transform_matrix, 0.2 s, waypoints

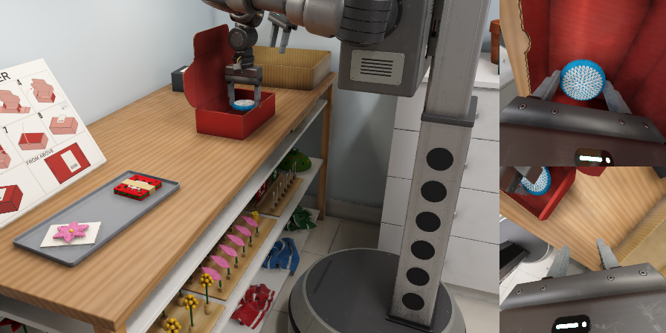R 457 -227 963, 21 0 -98, 81 -56 17, 50. L 495 -49 812, -1 0 -100, 100 2 -1, 78. Base. Camera -151 1227 1283, 40 -81 -44, -90 -44 -1
right matrix: 0.544 0.813 0.206 0.457 0.831 -0.556 -0.001 -0.227 0.113 0.172 -0.979 0.963; gripper: 0.050
left matrix: -0.017 1.000 -0.007 0.495 1.000 0.017 0.002 -0.049 0.002 -0.007 -1.000 0.812; gripper: 0.078
base: 0.000 0.000 0.000

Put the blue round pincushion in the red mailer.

right matrix: 0.544 0.814 0.206 0.457 0.832 -0.556 -0.001 -0.227 0.113 0.172 -0.979 0.963
left matrix: -0.016 1.000 -0.004 0.495 1.000 0.016 0.001 -0.049 0.001 -0.003 -1.000 0.785; gripper: 0.068
